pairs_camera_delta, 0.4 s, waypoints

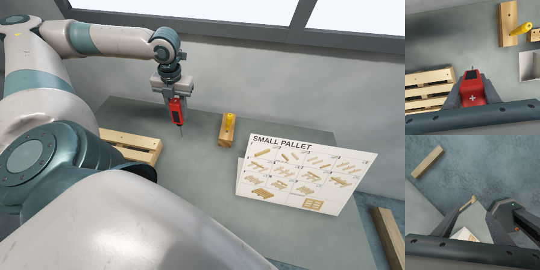R 652 317 246, 0 59 81, -88 39 -29, 73. L -96 -80 619, 1 59 81, 97 18 -14, 42. Base. Head 37 54. Camera 729, 0 -59 -81

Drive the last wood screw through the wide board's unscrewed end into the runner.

R: position x=+0 y=+0 z=+0 rotation rx=-0.1 ry=+0.1 rz=+0.0 | L: position x=-120 y=+0 z=-1 rotation rx=+0.0 ry=-0.3 rz=+0.2 grip=-10 | base forward=+0 left=+0 turn_left=+0.0
